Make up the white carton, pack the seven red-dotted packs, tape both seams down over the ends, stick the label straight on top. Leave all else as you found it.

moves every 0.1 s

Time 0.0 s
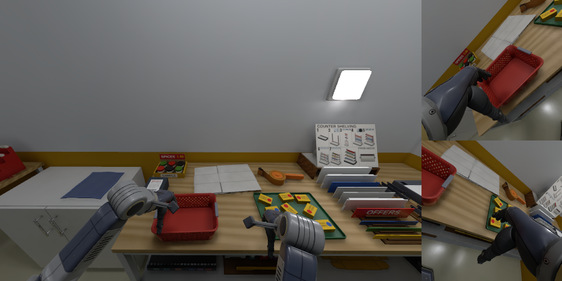C526 R555629327500600500520500598096t515488623i521606624m504606625r487607622l472604602e529632254 L464619340500600500480500402096t515512623i521394624m504394625r487393622l472396602e406615281 E512526

R501500499 L501499499
E497510
E490535
E482563
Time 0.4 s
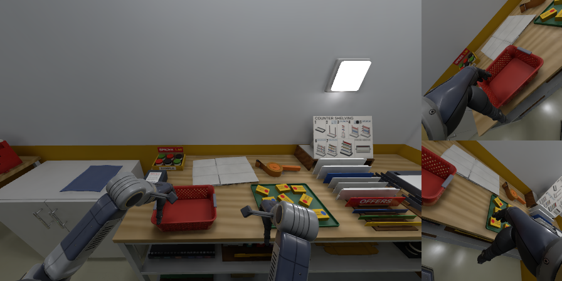C531 R553627329500600499518501598096t515488623i521606624m504606625r487607622l472604602e528630255 L462618340500600500482500402096t515512623i521394624m504394625r487393622l472396602e405613279 E510531

E478580
E479575
E486550
hold
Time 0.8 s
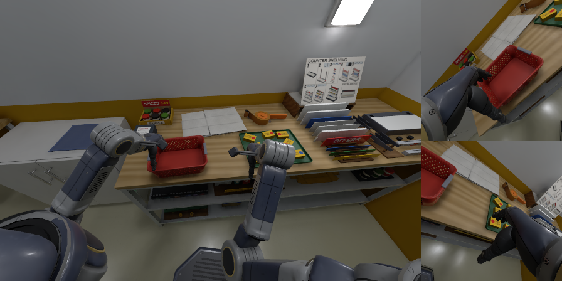C547 R544622336500600499510500599096t515488623i521606624m504606625r487607622l472604602e526625259 L453612339500600500490500401096t515512623i521394624m504394625r487393622l472396602e401608274 E506547

hold
hold
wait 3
E502500
E517495
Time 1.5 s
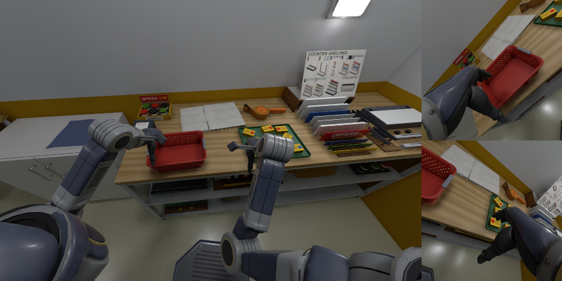C548 R544621336500600499510500600096t515488623i521606624m504606625r487607622l472604602e526624260 L452612339500600500490500400096t515512623i521394624m504394625r487393622l472396602e401607274 E506548

E545485
E579474
E609465
E627460
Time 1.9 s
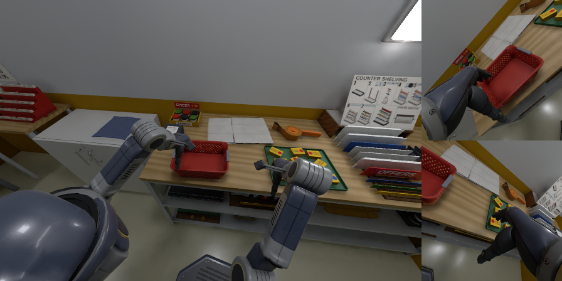C543 R572623319500600499537500593096t515488623i521606624m504606625r487607622l472604602e532626252 L484614348500600500462500407096t515512623i521394624m504394625r487393622l472396602e417609300 E522543

E629459
R500499498 E616463
E590471
E554483
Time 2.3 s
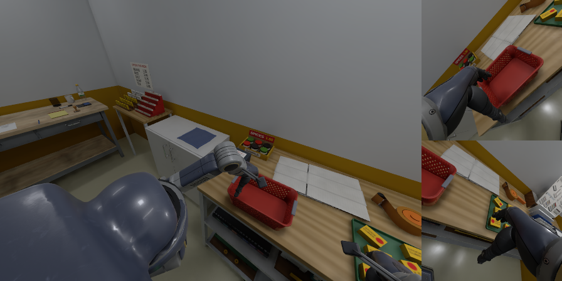C534 R606626273500600499579500562096t515488623i521606624m504606625r487607622l472604602e539629233 L545617341500600500421500438096t515512623i521394624m504394625r487393622l472396602e462612333 E552533

hold
hold
hold
hold
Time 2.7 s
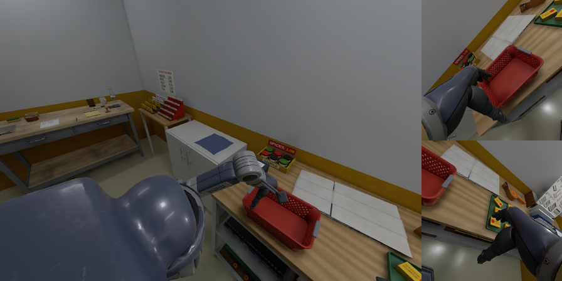C532 R610627263500600499584500554096t515488623i521606624m504606625r487607622l472604602e539630230 L555617337500600500416500446096t515512623i521394624m504394625r487393622l472396602e472613336 E557532

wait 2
E498501
E482510
E453526
E420545
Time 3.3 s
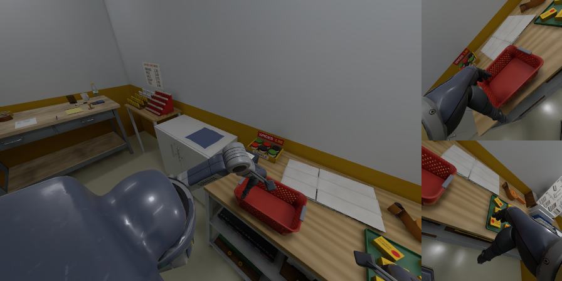C536 R605625276500600499577500564096t515488623i521606624m504606625r487607622l472604602e538628235 L542616343500600500423500436096t515512623i521394624m504394625r487393622l472396602e460611332 E550536

E395559
E386564
E395559
E421544
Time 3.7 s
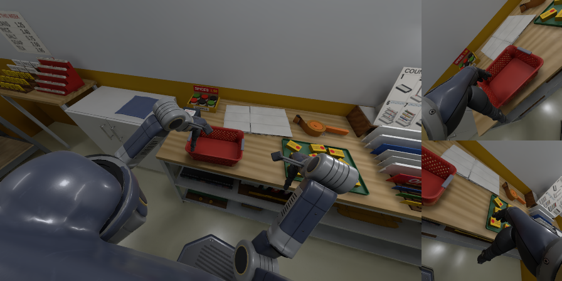C551 R574620319500600499540500592096t515488623i521606624m504606625r487607622l472604602e533624253 L487611350500600500460500408096t515512623i521394624m504394625r487393622l472396602e418607304 E523551

hold
hold
hold
hold
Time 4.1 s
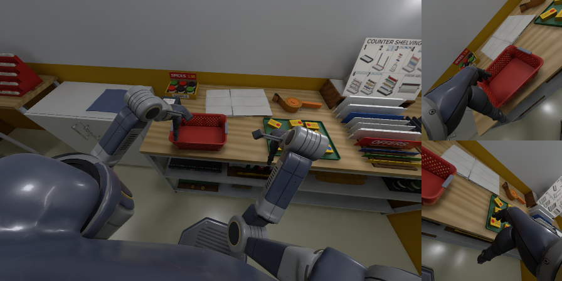C554 R564620327500600499530500596096t515488623i521606624m504606625r487607622l472604602e531623256 L475610349500600500470500404096t515512623i521394624m504394625r487393622l472396602e411606295 E517554

hold
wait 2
L509509499508495504500t500494501i500506501m500507500r500507500l500505503
L517519500517490508500t500489501i500512501m500512500r500512500l500509505
L521521500520489510500t500488501i500514501m500512500r500512500l501509504
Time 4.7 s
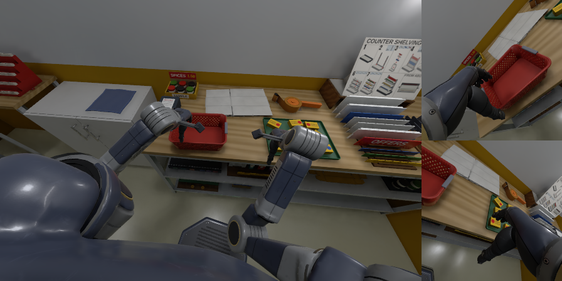C554 R564619327500600499530500596096t515488623i521606624m504606625r487607622l472604602e531623256 L479616350492598515479513403085t515503624i521404626m504403625r488403622l472402606e414609294 E517554

L522521500520490510500t500488500i500511500m500512500r500512500l501510504
L520522500520490509500t500495501i500501500m500501500r500506500l500505502
L518523500520489509500t501480500i500509500m500506500r500506500l500505502e519509507
L516524500520489510500t500498500i500499500m500501500e522508510
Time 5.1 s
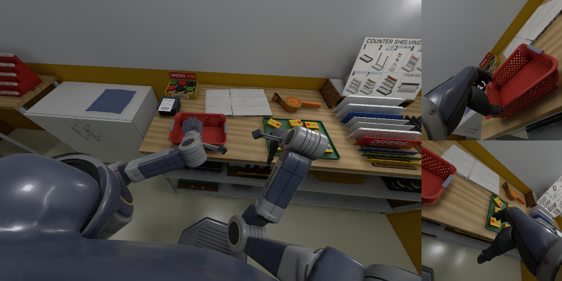C554 R564620327500600499530500596096t515488623i521606624m504606625r487607622l472604602e531623256 L487626351473587541491540409060t516488625i521414626m504411625r488412622l472410609e422614296 E517554

L514524500520490509500t500484499i500509500m500506500
L511518500516492507500t499505499i500500499m500503500e521513498
L508512499511495505500e517514490
L503506499i500498500e509509491
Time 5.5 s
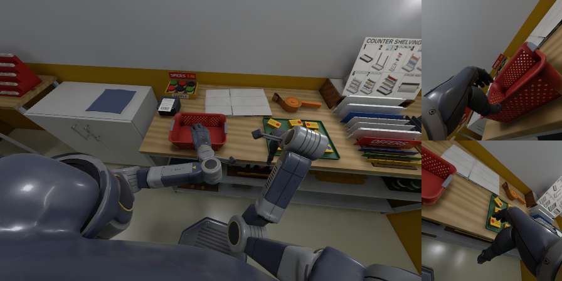C554 R564620327500600499530501596096t515488623i521606624m504606625r487607622l472604602e530623256 L490633352461574554495557418060t515490624i521415625m504414625r488414622l473412609e431619295 E517554

hold
L499499500500500500500
hold
L500501499
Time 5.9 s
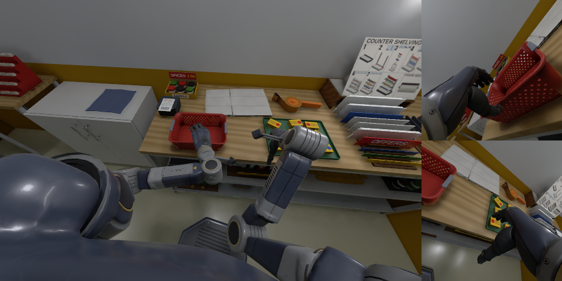C554 R564619327500600499530500596096t515488623i521606624m504606625r487607622l472604602e531623256 L490633352461574554495557418062t515492624i521415626m504414625r488414622l473412609e432620294 E517554

L501511499
L501521499
L500525499
L500525499
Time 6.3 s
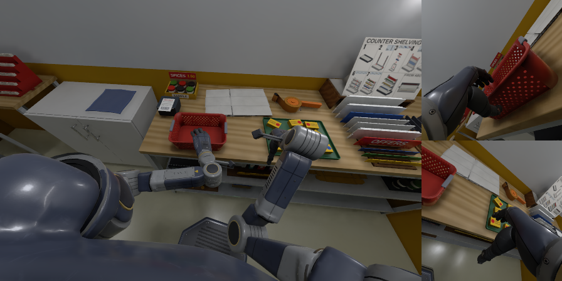C554 R564619327500600499530500596096t515488623i521606624m504606625r487607622l472604602e530623256 L490643352460574554495557418062t515492624i521415626m504414625r488414622l473412609e431621293 E517554

L500523499500499500500
L500519499
L501510499
L501502499
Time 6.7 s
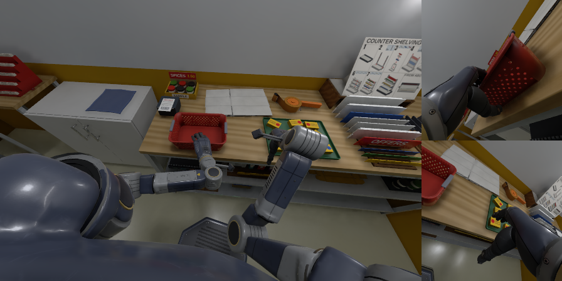C554 R564619327500600499530500596096t515488623i521606624m504606625r487607622l472604602e530623256 L490649352460574554496557418062t515492624i521415626m504414625r488414622l473412609e432622291 E517554

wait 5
L500499498
hold
hold
L500499499
hold
Lt500494500i500505500m500505500r500505500l500503500
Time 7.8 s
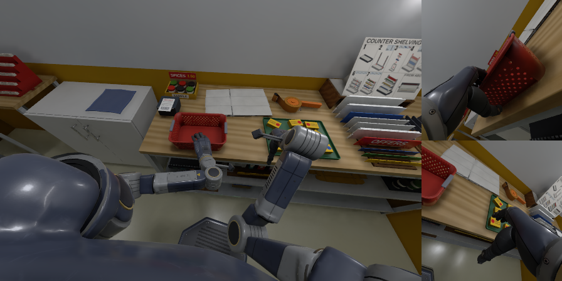C554 R564619327500600499530500596096t515488623i521606624m504606625r487607622l472604602e530623256 L491649352460574554496557418062t515492624i521415626m504414625r488414622l473412609e432622291 E517554

hold
Li500504500m500505500r500505500l500503499
Lt500496500i500505500m500505500r500505500l500503500
Lt500496500i500505500m500505500r500505500l500504500
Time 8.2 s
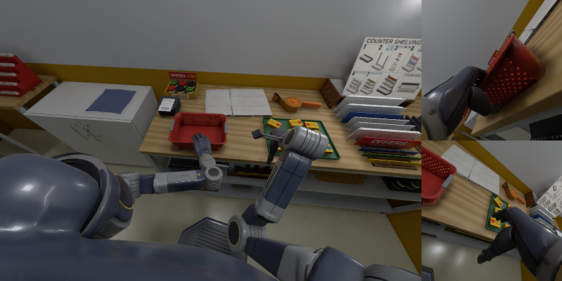C554 R564619327500600499530500596096t515488623i521606624m504606625r487607622l472604602e530623256 L491649352460574554496557418050t515485624i521421626m504421625r488420622l473416609e432622291 E517554

Lt500496500i500505500m500505500r500505500l500505500
Lt500496500i500505500m500505500r500505500
Lt500497500i500506500m500505500r500505500l500504500
Lt500496500i500506500m500505500r500505500l500505500
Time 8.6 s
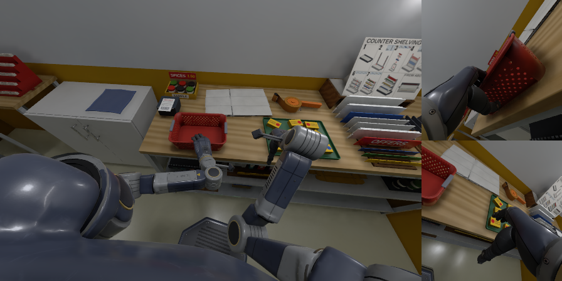C554 R564619327500600499530500596096t515488623i521606624m504606625r487607622l472604602e530623256 L491649352460574554496557418038t515481624i521428626m504427625r488427622l473422609e432622291 E517554

Li500506500m500505500r500505500
Lt500496500i500506500m500505500r500505500l500504500
Lt500496500i500506500m500505500r500505500l500505500
Lt500496500i500506500m500505500r500505500l500505500
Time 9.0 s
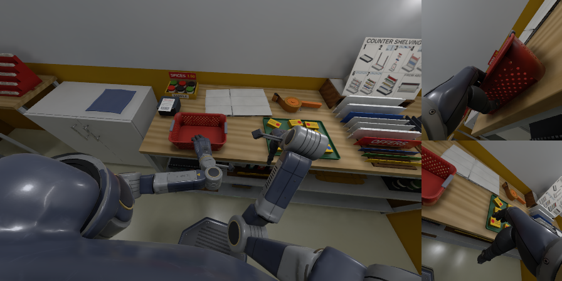C554 R564619327500600499530500596096t515488623i521606624m504606625r487607622l472604602e530623256 L491649352460574554496557418027t515476624i521436626m504434625r488433622l473428609e432622291 E517554

Lt500496500i500506500m500505500r500505500l500505500
Lt500496500i500506500m500505500r500505500l500505500
Lt500496500i500506500m500505500r500505500l500505500
Lt500496500i500506500m500505500r500505500l500499500
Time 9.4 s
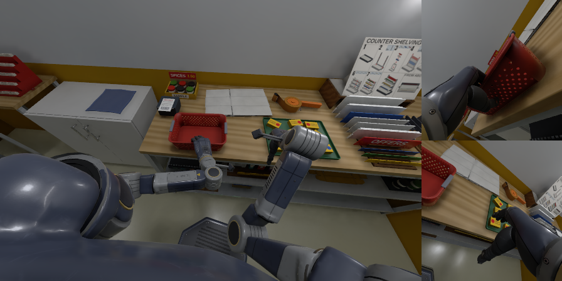C554 R564619327500600499530500596096t515488623i521606624m504606625r487607622l472604602e530623256 L491649352460574554496557418015t515472624i521443626m504440626r488439622l472434609e432622291 E517554

Lt500495500i500507500m500506500r500505500
Lt500495500m500506500r500505500
Lt500499500i500502499m500506500r500505500
Lt501495498i500504498m500501499r500509500l500501500
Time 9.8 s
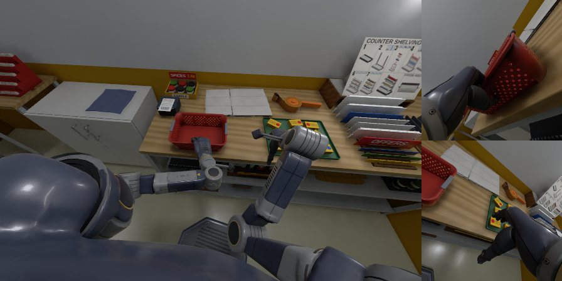C554 R564619327500600499530500596096t515488623i521606624m504606625r487607622l472604602e530623256 L491649352460574554496557418006t515469625i521449626m504447626r487445622l472432609e432622291 E517554

Lt501487496i499507497m500501498r500503499
Lt502480493i499510496m500502497r501506498
Lt502480493r501507497l500501500
Lm500502499r501506497
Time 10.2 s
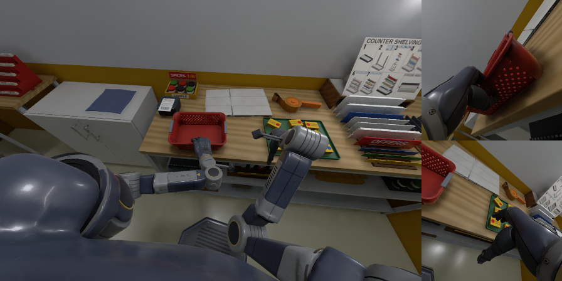C554 R564620327500600499530501596096t515488623i521606624m504606625r487607622l472604602e530623256 L491649352460574554496557418000t515466624i521453624m504449623r487447623l472433609e432622291 E517554

Lt502482494i499508497r501505498l501502500
hold
Li499510496m500502499r500503499
Lt501482494l500501500
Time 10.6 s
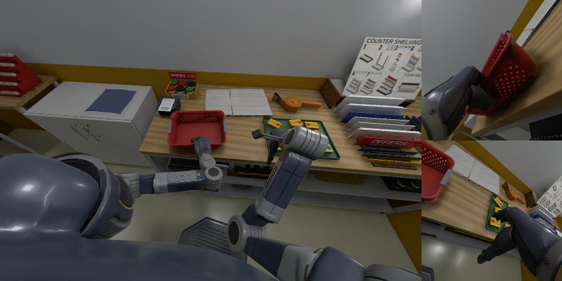C554 R564619327500600499530500596096t515488623i521606624m504606625r487607622l472604602e530623256 L491649352460574554496557418000t515465624i520452625m504449623r487448622l473434609e432622291 E517554

L500495499
L500489499
L500482499l500502500
L501475498
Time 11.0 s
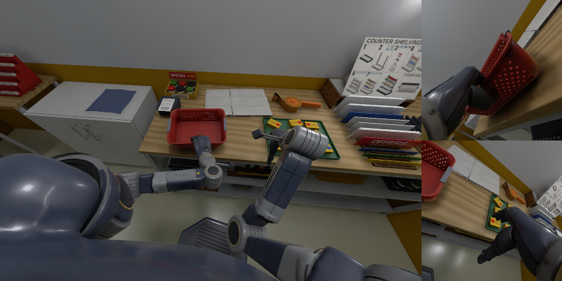C554 R564619327500600499530500596096t515488623i521606624m504606625r487607622l472604602e530623256 L490645352460574554496557418000t515466624i520452625m504449623r487448622l472435609e432621292 E517554

L501470498
L501468499l501502500e503502499
L500467499e505505494
L500467498e509508489
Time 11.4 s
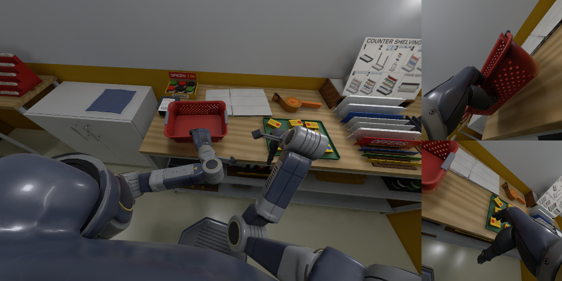C554 R564620327500600499530501596096t515488623i521606624m504606625r487607622l472604602e530623256 L491631352460575553496557418000t515465624i520452625m504449623r487448622l472438609e433622291 E517554

L500471499e510508490
L501479499i500511495l500502499e509507493
L501487499e506505495
L500494499e503502497
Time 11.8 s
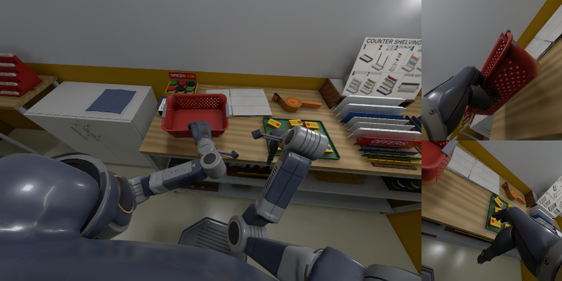C554 R564620327500600499530500596096t515488623i521606624m504606625r487607622l472604602e530623256 L491622352460575553496557418000t515466624i522453624m504449623r487448622l472440609e438625288 E517554

Li498509496m500502500
hold
hold
B500501500
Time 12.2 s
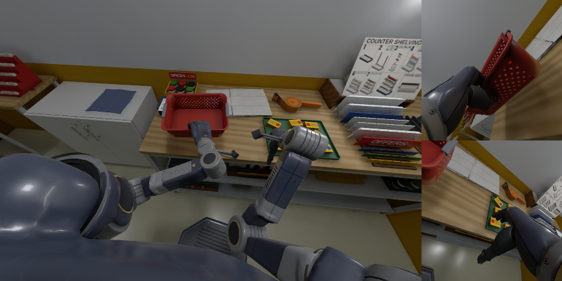C554 R564620327500600499530500596096t515488623i521606624m504606625r487607622l472604602e531623256 L490622352460574554496557418000t515465624i520452625m504450624r487448622l472440609e438625287 E517554

B501506501
B502512502
B502519503
B503525505
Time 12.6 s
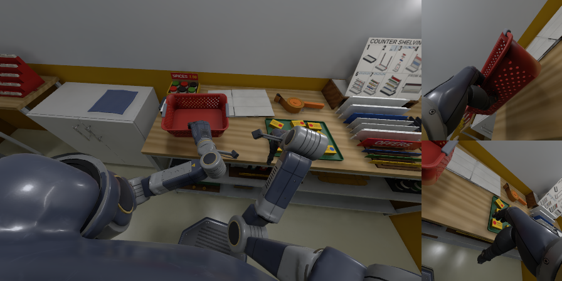C554 R563620327500600500530501596096t515488623i521606624m504606625r487607622l472604602e529623257 L490622352460574554496557418000t515465624i520452625m504450624r487448622l472440609e437626288 E517554

B504531506
B505536507
B505541507
B506546508
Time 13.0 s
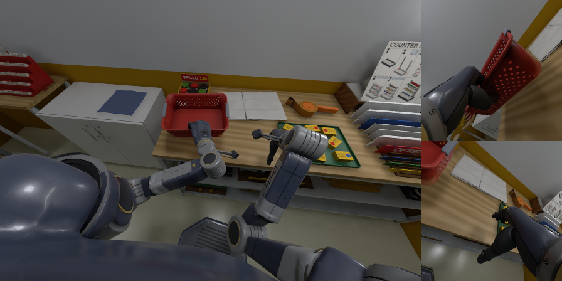C554 R564620327500600499529501596096t515488623i521606624m504606625r487607622l472604602e530623256 L490622352460574554496557418000t515465624i520452625m504450624r487448622l472440609e437625287 E517554

Lt501482493i499511495m501503498r501502499 B507551509
B507555510
B507558511
B507561511
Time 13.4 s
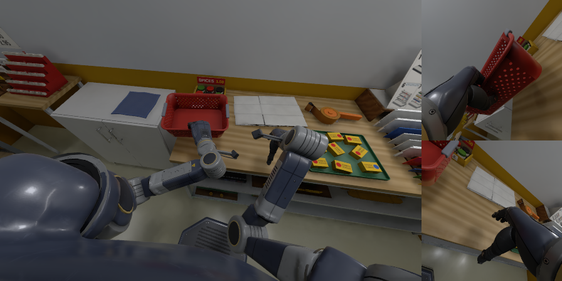C554 R564620327500600499530501596096t515488623i521606624m504606625r487607622l472604602e530623256 L490622352460574554496557418000t514466624i517453624m505450624r487448622l472440609e437625287 E517554

B508564511
B508566512
Li502512495r500502499 B508567513
B509567512
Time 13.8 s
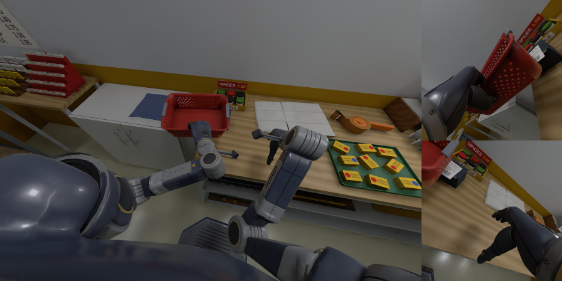C554 R564620327500600499530501596096t515488623i521606624m504606625r487607622l472604602e530623256 L490622352460574554496557418000t514466624i518453624m505450623r487448622l472440609e437625287 E517554

B509567512
Li500509496 B508567512
B508567512
B508565512
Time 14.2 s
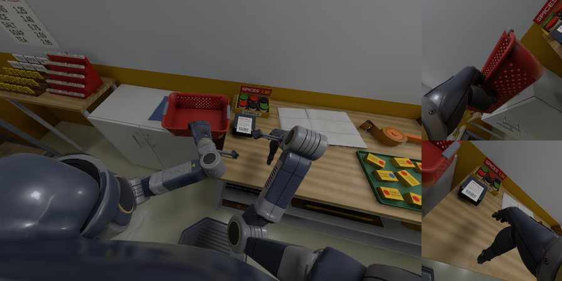C554 R564620327500600499530501596096t515488623i521606624m504606625r487607622l472604602e530623256 L490622352460574554496557418000t514466624i522454624m505450624r487447622l472440609e438625287 E517554

Li498507497 B508563512
B508560511
B507556510
Lt503482494i497509496 B506552509
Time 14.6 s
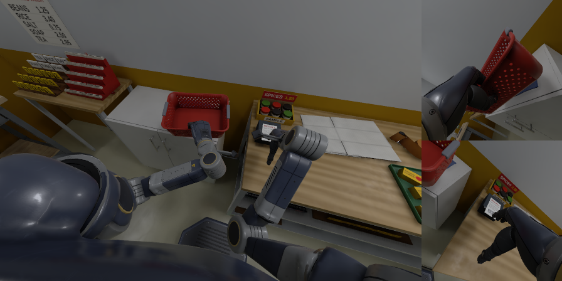C554 R564620327500600499530501596096t515488623i521606624m504606625r487607622l472604602e531623256 L491622352460574554496557418000t514465624i522453625m505450624r487447622l472440609e438625287 E517554

B506548509
B506544508
Li500511495r500502500 B505539507
B504533506
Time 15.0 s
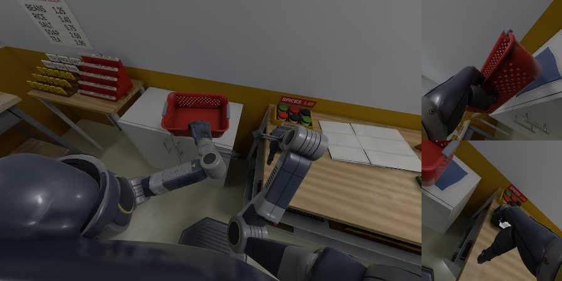C554 R564620327500600499530501596096t515488623i521606624m504606625r487607622l472604602e531623256 L491622352460574554496557418000t514465624i521453625m505450624r487447623l472440609e438625287 E517554

B504528505
Lt502481493i496506497r501504499 B503522504
B502515503
B501509502
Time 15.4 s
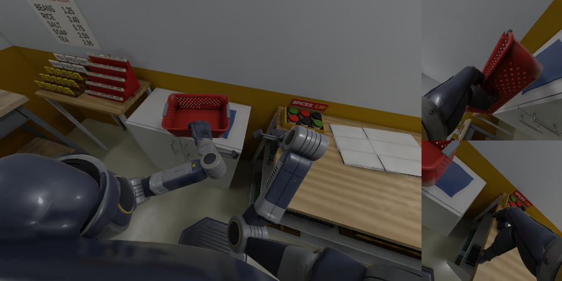C554 R564620327500600499530501596096t515488623i521606624m504606625r487607622l472604602e532623256 L491622352460574554496557418000t515465624i523453625m505450624r487447623l472440609e439625287 E517554

Lt503482494i497510496
L502499498
hold
hold
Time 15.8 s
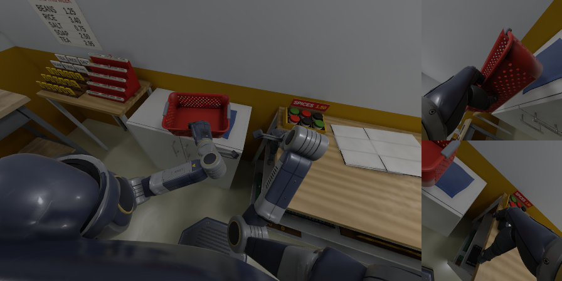C554 R564620327500600499530500596096t515488623i521606624m504606625r487607622l472604602e530623256 L491622352460574554496557418000t515466624i521453624m505450624r487447624l472440609e438626287 E517554

hold
hold
hold
hold
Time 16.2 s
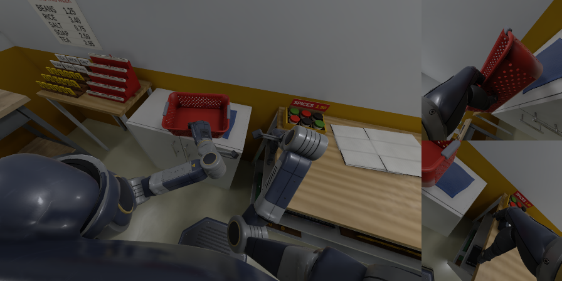C554 R564620327500600499529501596096t515488623i521606624m504606625r487607622l472604602e531623256 L491622352460574554496557418000t515466624i521453624m505450624r487447624l472440609e438625287 E517554

L498499501
L484499513501502500500
L469499525501503500500
L461499530500503500500
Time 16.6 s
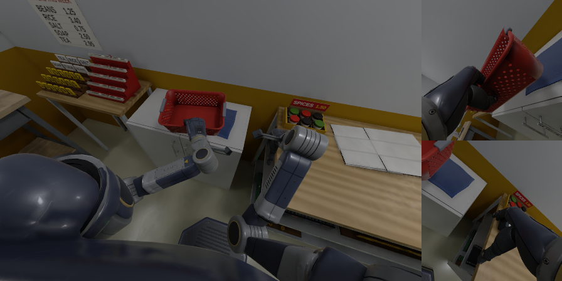C554 R564620327500600499530500596096t515488623i521606624m504606625r487607622l472604602e530623256 L483622358461574555494557418000t515466624i521453624m505450624r487447624l472440609e430623286 E517554

L461499530500504500500
L462499530501504500500e464480495
L463498530501504500500
L463498530501504500500
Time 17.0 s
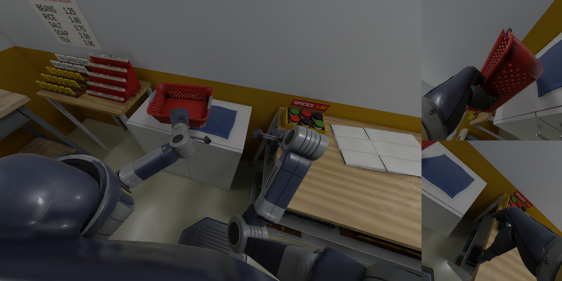C554 R564620327500600499530500596096t515488623i521606624m504606625r487607622l472604602e531623256 L466622372464574557489557419000t515466624i521453624m505450624r487447624l472440609e414615283 E517554

L463498530501503500500
L462498530501503500500t504481493m499502499r500504498
L462498530501504500500e479479499
L463498530501504499500e481478502
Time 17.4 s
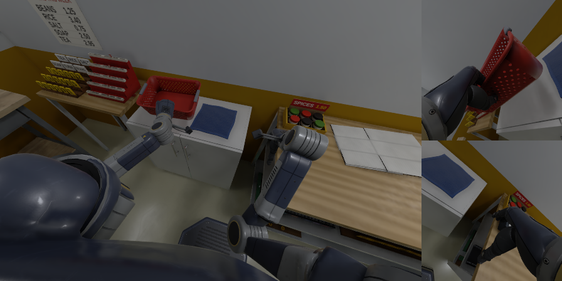C554 R564620327500600499530500596096t515488623i521606624m504606625r487607622l472604602e531623256 L449622387467574559485557419000t515466624i521453624m504450624r486448623l472440609e404606281 E517554

L463498530501504499500
L463498530501503500500
L465498529501503501500
L473498523501503500500
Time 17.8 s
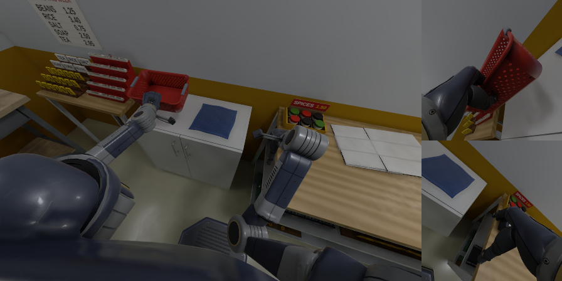C554 R564619327500600499530500596096t515488623i521606624m504606625r487607622l472604602e531623256 L433622401471574560481557420000t515466624i521453624m504450624r486448623l472440609e399598283 E517554

L481498516501502500500
L491498507
hold
hold
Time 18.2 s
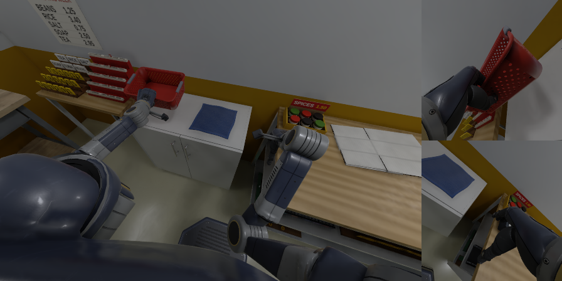C554 R564619327500600499530500596096t515488623i521606624m504606625r487607622l472604602e531623256 L427622405472574561479558421000t515466624i521453624m504450624r486448623l472440609e397595284 E517554

hold
hold
hold
L502499498
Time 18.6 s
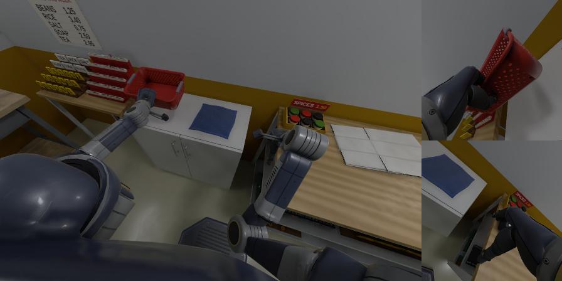C554 R564619327500600499530500596096t515488623i521606624m504606625r487607622l472604602e531623256 L427622405472574561480558421000t515466624i521453624m504450624r486448623l472440609e398595284 E517554

Le499496502
Li499510495
hold
hold
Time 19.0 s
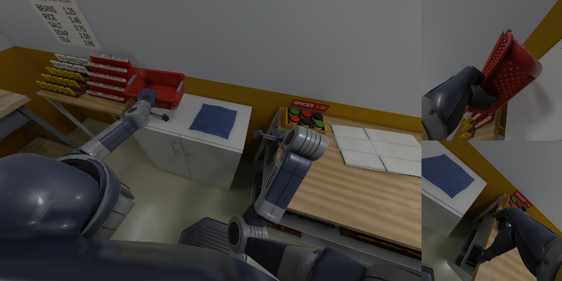C554 R564620327500600499530500596096t515488623i521606624m504606625r487607622l472604602e531623256 L428622405472574561480558421000t515466624i524454624m504450624r486448623l472440609e397594285 E517554

L501514499
L501528499
L501533499
L501533499
